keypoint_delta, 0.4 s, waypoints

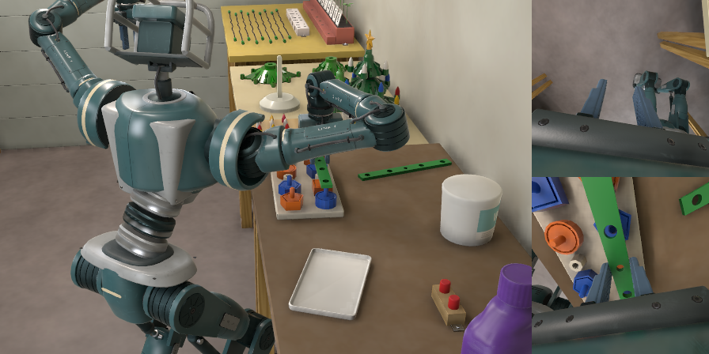R 131 772 1652, 0 100 0, 100 0 6, 28. L -420 579 2072, 0 100 0, 83 0 -56, 40. Base. Camera 862, -1 45 89, 100 1 0

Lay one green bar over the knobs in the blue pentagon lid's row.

R502511500527500500471500497 L500500500500500500500500500 B500500500
